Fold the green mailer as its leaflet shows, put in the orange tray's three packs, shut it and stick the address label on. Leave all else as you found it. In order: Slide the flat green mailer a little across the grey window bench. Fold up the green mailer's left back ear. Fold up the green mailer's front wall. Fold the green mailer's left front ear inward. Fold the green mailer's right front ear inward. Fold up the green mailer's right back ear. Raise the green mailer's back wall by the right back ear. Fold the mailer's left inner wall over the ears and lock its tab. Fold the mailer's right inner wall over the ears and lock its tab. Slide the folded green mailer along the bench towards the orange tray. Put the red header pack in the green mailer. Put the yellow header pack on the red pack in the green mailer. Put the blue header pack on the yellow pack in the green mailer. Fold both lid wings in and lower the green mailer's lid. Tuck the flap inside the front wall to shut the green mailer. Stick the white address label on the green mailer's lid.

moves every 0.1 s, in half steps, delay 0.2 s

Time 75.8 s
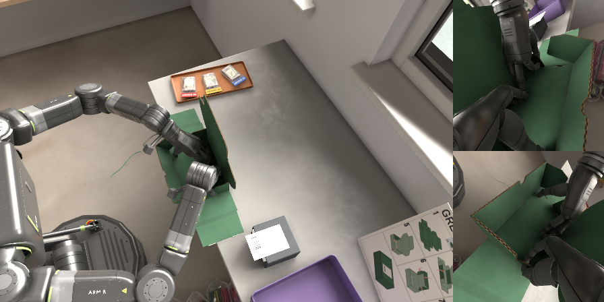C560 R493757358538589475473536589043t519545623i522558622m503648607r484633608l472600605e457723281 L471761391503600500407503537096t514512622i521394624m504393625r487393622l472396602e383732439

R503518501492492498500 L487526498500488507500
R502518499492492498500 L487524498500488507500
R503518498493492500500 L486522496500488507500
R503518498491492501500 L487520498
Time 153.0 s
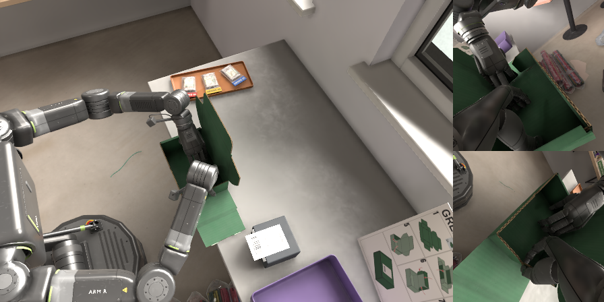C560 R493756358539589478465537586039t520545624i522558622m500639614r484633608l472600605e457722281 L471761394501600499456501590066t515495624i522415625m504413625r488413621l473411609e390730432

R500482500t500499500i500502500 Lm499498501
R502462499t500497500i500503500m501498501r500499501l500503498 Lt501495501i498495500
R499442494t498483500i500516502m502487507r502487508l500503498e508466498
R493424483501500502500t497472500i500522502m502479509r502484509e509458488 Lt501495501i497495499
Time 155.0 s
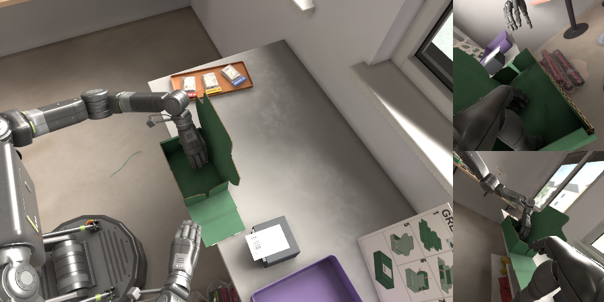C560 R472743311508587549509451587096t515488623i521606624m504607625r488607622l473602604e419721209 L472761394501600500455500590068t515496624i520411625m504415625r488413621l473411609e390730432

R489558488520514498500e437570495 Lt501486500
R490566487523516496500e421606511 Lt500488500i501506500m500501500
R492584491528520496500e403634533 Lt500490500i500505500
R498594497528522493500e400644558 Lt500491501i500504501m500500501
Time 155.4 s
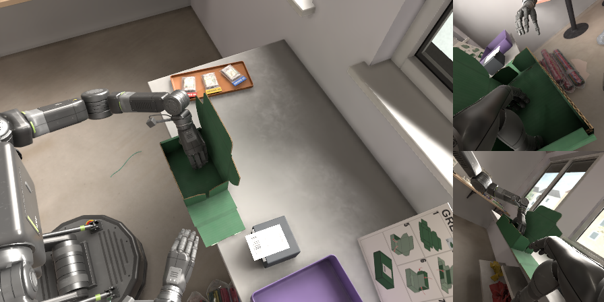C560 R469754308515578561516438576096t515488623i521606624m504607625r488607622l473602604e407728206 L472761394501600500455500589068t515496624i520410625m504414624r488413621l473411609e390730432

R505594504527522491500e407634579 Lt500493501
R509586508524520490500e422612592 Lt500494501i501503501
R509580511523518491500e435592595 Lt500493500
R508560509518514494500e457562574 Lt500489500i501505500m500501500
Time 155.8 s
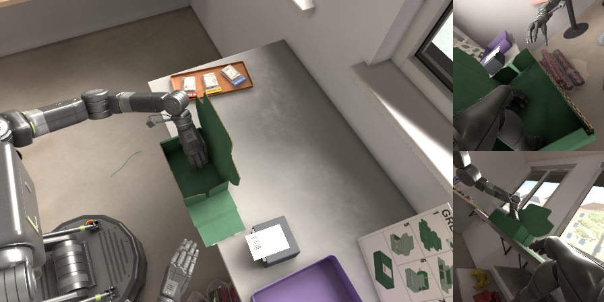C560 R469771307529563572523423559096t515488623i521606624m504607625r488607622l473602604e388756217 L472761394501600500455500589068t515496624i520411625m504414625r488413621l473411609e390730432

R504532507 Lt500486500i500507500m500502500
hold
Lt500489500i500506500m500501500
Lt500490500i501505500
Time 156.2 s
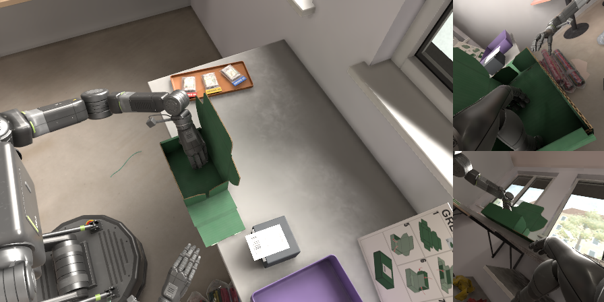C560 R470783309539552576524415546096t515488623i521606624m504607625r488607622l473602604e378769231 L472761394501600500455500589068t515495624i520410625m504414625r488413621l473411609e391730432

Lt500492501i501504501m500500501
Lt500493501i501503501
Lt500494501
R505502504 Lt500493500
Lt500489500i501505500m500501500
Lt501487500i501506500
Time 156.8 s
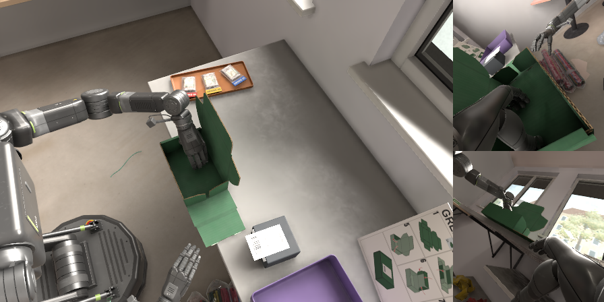C560 R470783309539553576524415547096t515488623i521606624m504607625r488607622l473602604e378769231 L472761394501600500455500589068t515496624i520411625m504415625r488413621l473411609e390730432

Lt500488500
Lt500490500i500505500
R503500505500502500500 Lt500493501i500504501m500500501
R516502516500504500500 Lt500494501i501503501
R530502529500508500500 Lt500495501m500499501
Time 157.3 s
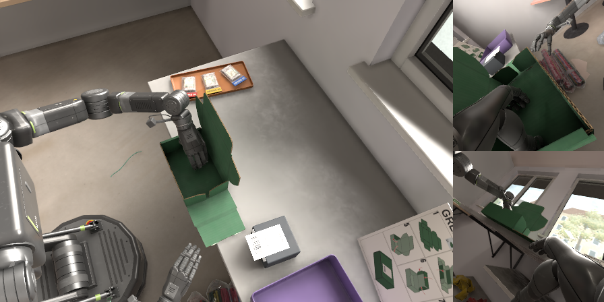C560 R470783309539553576524415547096t515488623i521606624m504607625r488607622l473602604e379769231 L472761394501600500455500589068t515496624i520410625m504414624r488413621l473411609e390730432

R539502535500508500500 Lt500494500
R538496533500508500500 Lt500490500i500505500m500501500
R528476528503508498500 Lt500487500i500506500
R514454520509506495500e506502506 Lt500488500
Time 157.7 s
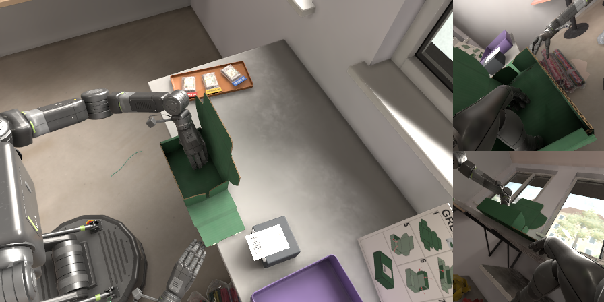C560 R475783313542552574526415545096t515488623i521606624m504607625r488607622l473602604e382772235 L472761394501600500455501589068t515496624i520411625m505415625r488413621l473411609e390730432

R501440518509504495500 Lt500490500i501505500
R498436520505498497500 Lt500492501i501504501m500500501
R501440518502480499500 Lt500493501i501503501
R511444512498460501500m500501500 Lt500494501
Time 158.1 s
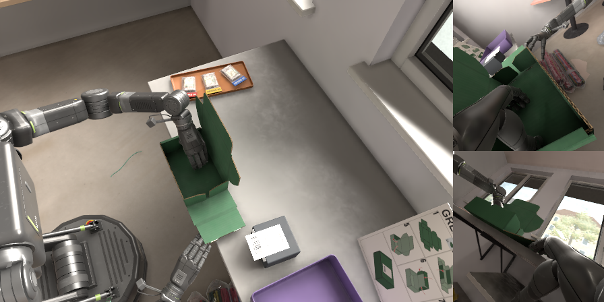C560 R479775317547548574526412540096t515488623i521606624m504606625r488607622l473602604e384772237 L472761394501600500455500589068t515496624i520410625m504414624r488413621l473411609e390730432

R521452509496450500500m501501500
R527456510494446501500i500502499e614452489 Lt500490500i500505500
R529460513492446502500i500503499 Lt500488500i500506500m499501500
R529464513492450502500i500505498 Lt500487500
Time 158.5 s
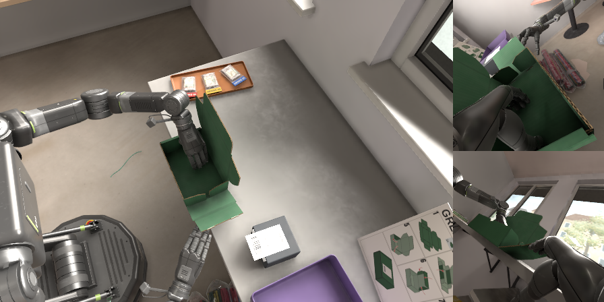C560 R480763320528548583515412545096t515488623i521603625m504606625r488607622l473602604e399766232 L472761394501600500455501589068t515496624i521411626m505415625r488413621l473411609e390730432

R519478510494470501500 Lt500488500
Lt500490500i501505500
Ri501505498 Lt500492500i501504500m500500501
R499500503500500500500i501506498 Lt500493501i501503501
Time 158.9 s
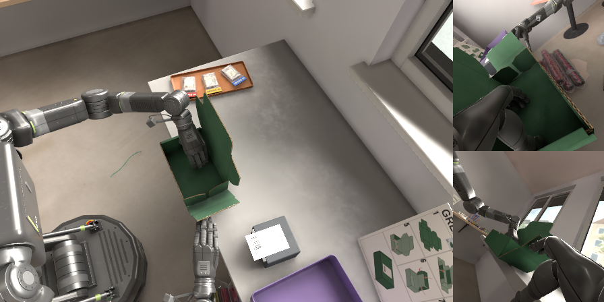C560 R484756322500552585500415552096t515488623i521603625m505607625r488607622l473602604e419758235 L472761394501600500455500590068t515496624i520411625m504415625r488413621l473411609e390730432

Lt500494501m500499501
Ri501506498 Lt500495501
Ri501505498 Li500502500
Lt500491500i500504500
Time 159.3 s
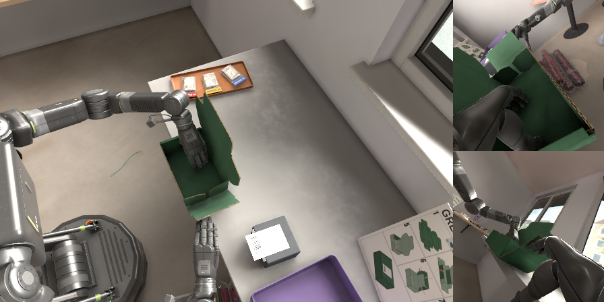C560 R484756322499552585500415552096t515488623i521606624m505607625r488607622l473602604e420758235 L472761394501600500455501589068t515496624i521411625m504415625r488413621l473411609e390730432

R502498503496498500500i501503499 Lt500489500i500505500m499500500
R501478506479494500500i501502499
R502458511462488499500 Lt500491500
R506446518456482496500i500501500 Lt500493501i501504501
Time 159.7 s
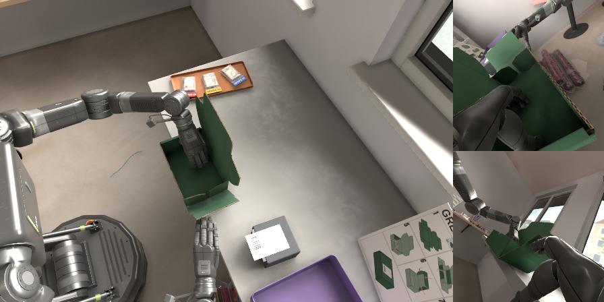C560 R484756322499553585499415553096t515488623i521608623m505607625r488607622l473602603e420757235 L472761394501600500455501590068t515496624i520411625m504415625r488413621l473411609e390730432

R511446526458478495500i500501500 Lt500494501i501503501m500499501
R519454537467476496500m499500500
R526466549479474496500 Lt500495500
R529476557486472496500i499501500 Lt500491500i500504500m500500501
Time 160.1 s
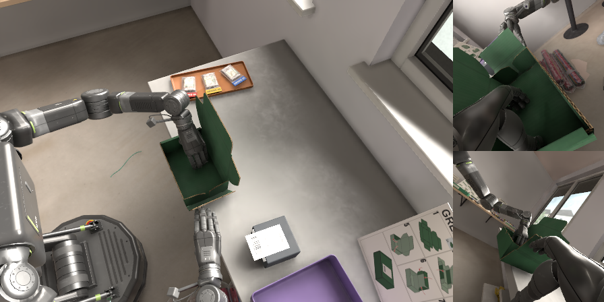C560 R484747324491575566490434574096t515488623i522607624m505607625r488607622l473602603e433744234 L472761394501600500455501590068t515496624i520411625m504415625r488413621l473411609e390730432

R526482561489472497500 Lt500489500i500506500m500501500
R518490559491476496500i499500500 Li500505500
R508498558492482498500 Lt500491500i500504500m500500501
R498506552491490496500e518484543 Lt500493501m500499501
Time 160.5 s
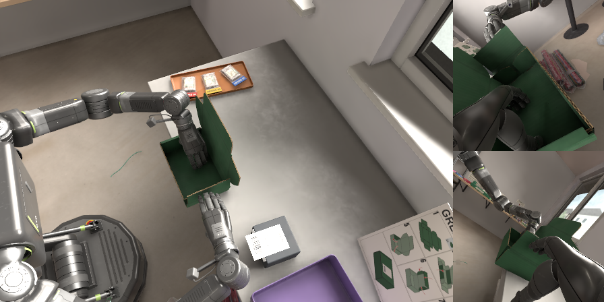C560 R489742334481582554473443578096t515488623i521606624m504607625r488607622l473602603e447737251 L472761394501600500455501589068t515496624i521411625m504415625r488413621l473411609e390730432

R489512545491496496500e510492524 Lt500494501i500503501
R487522538490500494500e504500514 Lt500495501
R487534533487500494500i500499500m500501500
R491540524482500492500 Lt500494500
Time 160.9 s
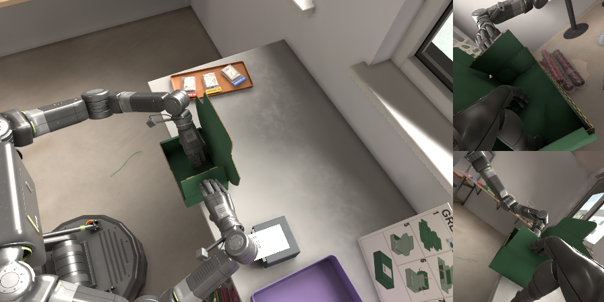C560 R489742344479586547465449578096t515488623i521607624m504606625r488607622l472602603e452733261 L472761394501600500455500590068t515496624i521411625m504415625r488413621l473411609e390730432

R496540516479500491500m500499501 Lt500491500i500504500m500499500
R498528508 Lt500489500i500505500m500500501
R500512504494500497500 Lt500490500
Rm500498501 Lt500492500i500504500
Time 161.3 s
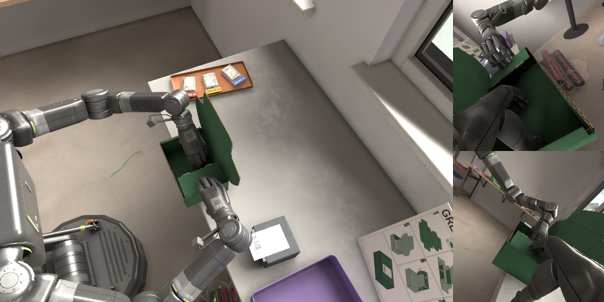C560 R487749349483591537462459583096t515488623i521606624m504608625r488607622l472603603e452733264 L472761394501600500455501590068t515496624i521411626m504415625r488413621l473411609e390730432

R501502502 Lt500493501m500499501
Lt500494501i500503501
Lt500495501
Ri500499500m499498500 Li500502500
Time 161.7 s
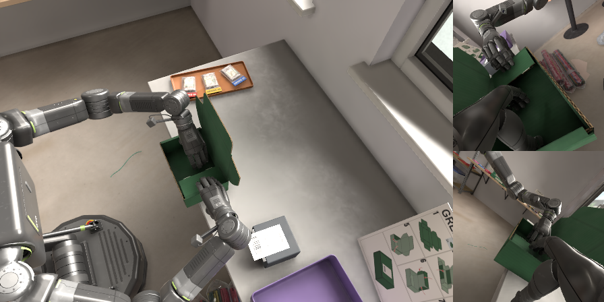C560 R487750349484592535461462584096t515488623i521606624m504607625r488607622l472603603e452733264 L472761394501600500455501590068t515496624i521411625m504415625r488413621l473411609e390730432

R500502504t500505501i500495502m500499500r500494500l500495503 Lt500494500i500503500
R496500509t500511501i500495502r500489500l500490505 Lt500490500i500505500m499500500
R495496515t500512501r500489500l500490505 Lt500491500
R494496517t500513500l500489503 Lt500492501i500504501m500499501
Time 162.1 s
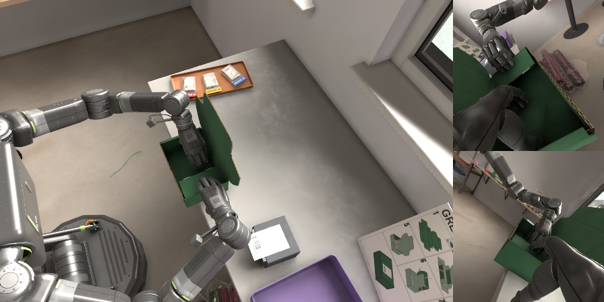C560 R487750349484592535462462584096t515491624i521605624m504607625r488604622l473600605e452733264 L472761394501600500455501590068t515496624i521411625m504415625r488413621l473411609e390730432

R494496517t500512500i500499500r500504500l500489502 Lt500494501i500503501
R494496517t500513500l500488501 Li500503500
R494494517t500514500l500489500 Lt500495501
R494494517t500506500i500496501m500498500r500501500l500509498 Lt500492500i500504500
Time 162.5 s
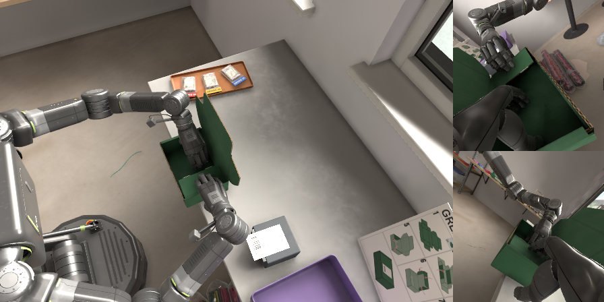C560 R486749352484593534461462584082t515507624i521602625m504606625r488599622l473585609e453733266 L472761394501600500456501590068t515496624i521411626m504415625r488413621l473411609e390730432

R493496516t500508499i500492501m500495500l500518497
R494496517t500507499i500491501m500494500r500499500l500517497
R494502517491500496500t500508499i500493500 Lt500493501
R493514516478500490500t501508499i500494500m500496500r500499500l500499501 Lt500494501i500503501
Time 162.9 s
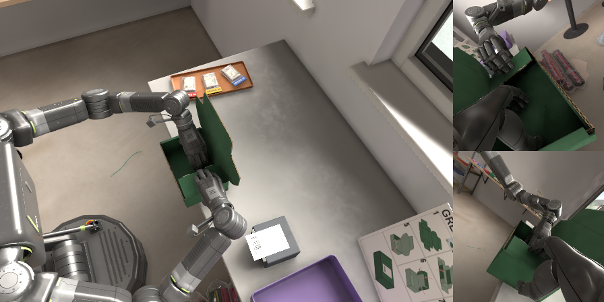C560 R484748355484593535462462584067t515518624i521597626m504603625r488602622l473593607e453733267 L472761394501600500456501590068t515496624i521411625m504415625r488413621l473411609e390730432

R495524515466500485500t501508499i500494500m500495500r500499500l500497502 Lt500495501
R496530514465500483500t500507499i500495500m500495500l500496502 Li500502500
R496532514468500484500t500501500i500498500l500496501 Lt500493500i500503500
R496536509471500487500t500502500l500498501e508482518 Lt500490500i500504500
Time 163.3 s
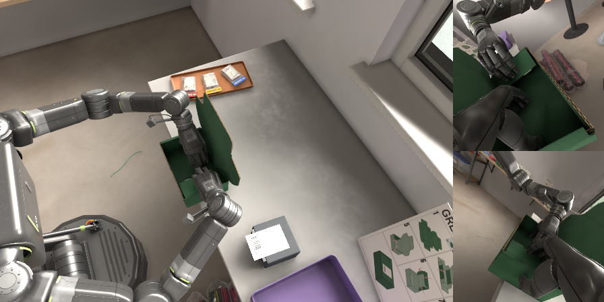C560 R483751357492598518459480589054t516524623i521589626m504597625r488601622l473594607e454730271 L472761394501600500455501590068t515496624i521411626m504415625r488413621l473411609e390730432

R498530508479500491500t500503500 Lt500491500m500499500
Rt500507499i500498500m500498500r500499500l500499501 Lt500492501
R499508503497500499500t500508499i500497500 Lt500494501i500503501
Rt501510498 Lm500499501
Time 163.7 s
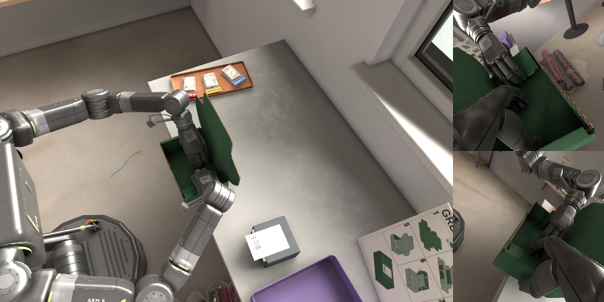C560 R483756358500600501459499591055t515522624i521589626m504595625r488600622l473592608e456726274 L472761394501600500455501590068t515496624i521411625m504415625r488413621l473411609e391730432

Rt501511498i500496500m500498500r500499500 Lt500495501
Rt501511498i500495500r500498500 Lt500493500i500503500
R500502504500500500500t501512497i500494500m500498500l500499500 Lt500490500i500505500m500500501
Rt501514497i500494500m500498500r500498500 Lt500487500i500506500m500501500
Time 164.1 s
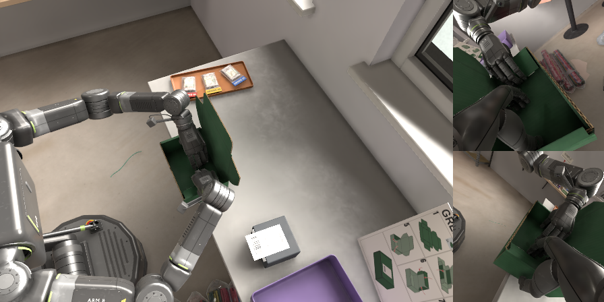C560 R483757358500600500459500591051t515524624i521588626m504593625r488599622l473590609e456726275 L472761394501600500455501590068t515496624i521411626m504415625r488413621l473411609e391730432

R499502505t501515497i500493500m500497500r500498500 Lt500488500
Rt501516496i500492500r500498500l500499500 Lt500490500i500505500m500500501
Rt501517496i500492500m500497500r500498500 Lt500492500i500504500
Rt502519495i500492500m500497500r500497500l500498500 Lt500493501i500503501m500499501
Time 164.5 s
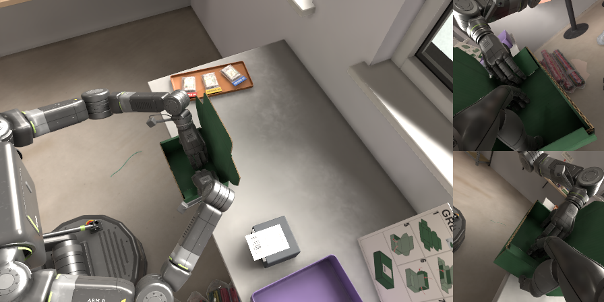C560 R483757358500600500459500591047t515526623i521586626m504590625r488597622l473589609e456726275 L472761394501600500455501590068t515496624i521411625m504415625r488413621l473411609e390730432

Rt502520494i500492499m500497499l499498500 Lt500494501
Rt502522493i500492499m500497499r500497500l499498500
Rt502523493m500497500r500497500 Lt500495500i500502500
Rt502523493i500494500r500497500 Lt500492500i500503500
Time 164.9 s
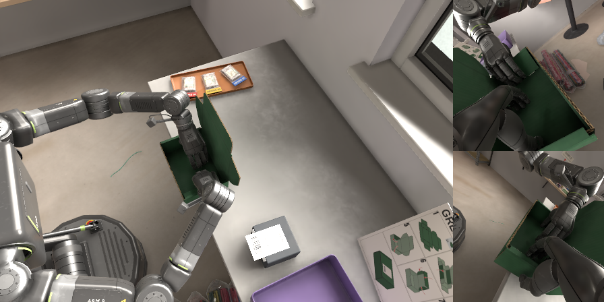C560 R484757357501600500459500591041t516528623i521581625m504586625r488594622l473586609e456726274 L472761394501600500455501590068t515496624i521411626m504415625r488413621l473411609e390730432

Rt502524492i499494500r500496500 Lt500490500i500504500m500499500
Ri499494500m500499500r500496500 Lt500491500i500503500
Rt503525491i500493500r500496500 Lt500492500
Rt503526490i500494499m500499499r500496500 Lt500494501i500503501m500499501
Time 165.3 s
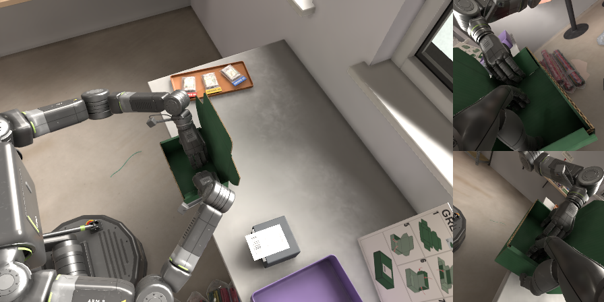C560 R484757357501600500459501591036t515530623i521578625m504584625r488590622l472586609e456726274 L472761394501600500455501590068t515496624i521411625m504415625r488413621l473411609e390730432

Rt503525491i500494499m500498500r500496500 Li500502501
Rt502522492i500496499m500499500r500496500 Lt500495501m500499501
Rt502519494i500499500m500501501r500497500
Rt502517494r500497500 Lt500493500i500502500
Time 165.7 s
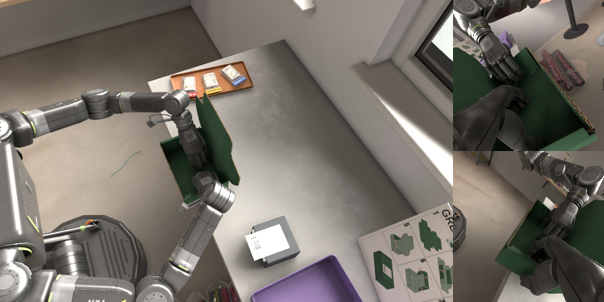C560 R484757357501600499459501591033t516531623i521576625m505582625r488585622l472586609e456726274 L472761394501600500456501590068t516496624i521411626m504415625r488413621l473411609e390730432

Rt503528489i500495500m500499500r500496500 Lt500490500i500504500m500499500
Rt503532486i500492499m500497499r500498500
Rt504537483i500487497m500492498r500495499l500498500 Lt500491500i500504500
R495500515t504537483i499487497m500493499r500495499l500494500 Lt500493501i500503501
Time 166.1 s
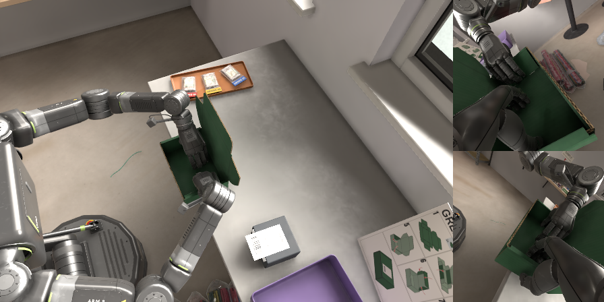C560 R484757357501600499459501591034t516531623i521576625m505583625r488581622l472586609e456726274 L472761394501600500455501590068t515496624i521411625m504415625r488413621l473411609e390730432

R495500515t504533485i499485496m500493499r500495499l500493500 Lt500494501
Ri499482495r500496500 Lt500495501m500499501
R498498508i500480495m500496499r500496500 Li501498500
R500498504504500502500r500496500 Lt499495500m500499500
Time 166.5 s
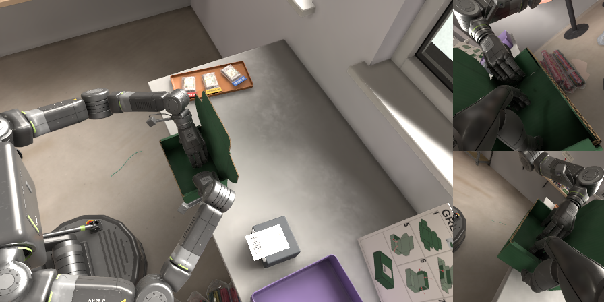C560 R484757357500600500459500591022t516538622i520575625m505576624r488575621l472579609e456726275 L472761395501600499455501589066t516496624i520416625m504415625r488413621l473411609e390730432

R501498502r500499500
R502498499504498502500r500501500 Li500498500
R502496496505498501500t503530485i499479495m500494499r500496500l500497500
R502496496505500501500t503528485i499479494 Lt500495501
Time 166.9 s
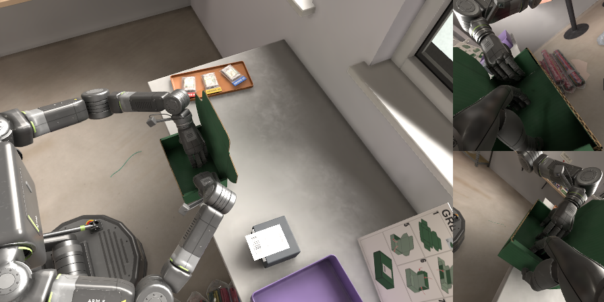C560 R484757357500600501459499591017t516541622i521573625m505574624r488573621l472578609e456726274 L472761395501600500455501589068t515497624i521415625m504415625r488413621l473411609e390730432

R502496496504500502500t503527486i499478494m500494499l500497500
R502494496504500502500t503526486i499479494m500494499r500496499l500497500
R502492496506500503500t503523488i500483495m500497500r500496499l500497500
R504492495t503523488i500481494m500497500l500497500
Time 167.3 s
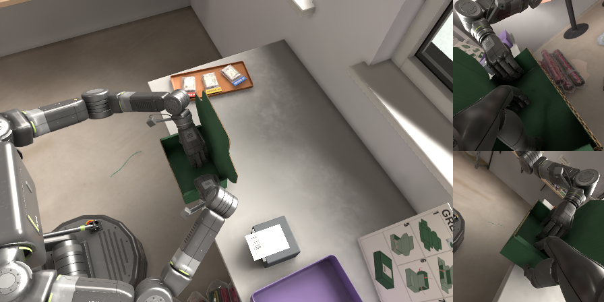C560 R485758355498600503459496591004t516549620i520567624m505569623r488570621l472575609e456727272 L472761394501600500455501589068t515498624i521415625m504415624r488413621l473411609e390730432

R504492495509500504500t503523487i500479493m500495499l500497500
R505492493516500507500t503523487i499477492m500494498r500496500l500497500
R505492493522500510500m500493498
R505492493525500511500
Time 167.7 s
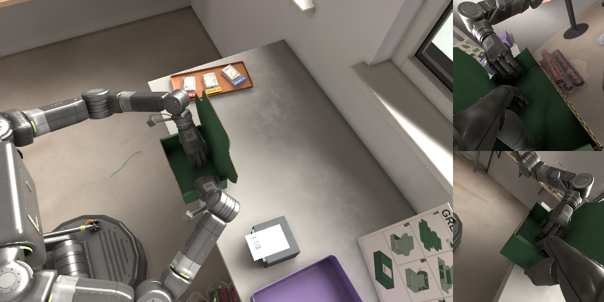C560 R485758355496600509459490591004t516550620i521568625m504569624r488569621l472572609e455728271 L472761395501600500455500589067t515497624i521415625m504415624r488413621l473411609e390730432

R505492493519502510500t503524486m500493497r500494498l500498500
R504492495509502504500
R504490495496502498500
R503490498487502494500
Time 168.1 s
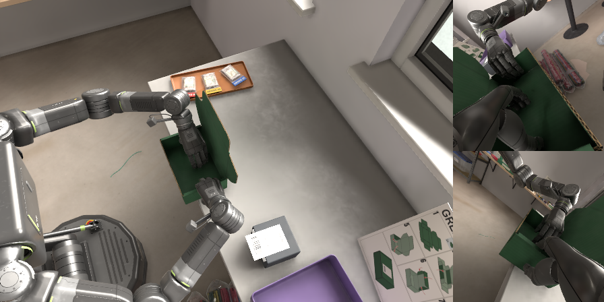C560 R485758355490597521459476588003t516550621i520567625m504568624r487568621l472572609e453732269 L472761395501600500455500590067t515497624i521415625m504414624r488413621l473411609e390730432

R503492498487502494500
R503492498
R503494498499502498500t503524486i500476491m500493497l500497500
hold
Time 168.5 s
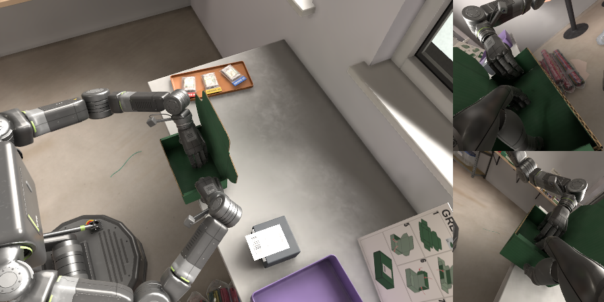C560 R485758355494599513458486590003t516550621i520568625m504569624r487568621l472570609e454730270 L472761395501600500455500590067t515497624i521415625m504414624r488413621l473411609e391730432

R504494495
Rt502522488i500482494
Rt501515493i500486496m500495498r501496499
R505494497502502499500t500509496i500489497m500497499r501497499
R511494498507502489500t500505498i499491498m500498499l501499500
R516494500515502475500t499503499i499493498m500499499r500498499
R522496501519502466500t498502499l500499500
